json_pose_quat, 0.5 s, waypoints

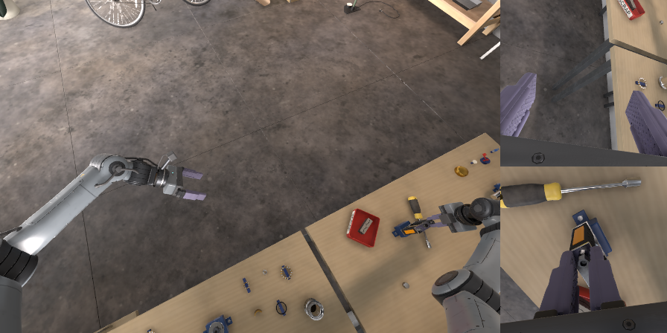R 312 -729 150, 0 0 -100, -100 -10 0, 16. L 462 171 260, -4 -80 -59, -89 -24 38, 94. Base. Camera 219 -2 972, 40 -2 -92, -4 -100 0
{"right": {"position": [0.312, -0.729, 0.150], "rotation": [0.002, 0.740, -0.672, 0.001], "gripper": 0.016}, "left": {"position": [0.462, 0.171, 0.260], "rotation": [0.391, 0.755, -0.476, 0.223], "gripper": 0.094}, "base": [0.000, 0.000, 0.000]}

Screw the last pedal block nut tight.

{"right": {"position": [0.313, -0.729, 0.151], "rotation": [0.001, 0.982, -0.187, 0.000]}, "left": {"position": [0.462, 0.170, 0.260]}}
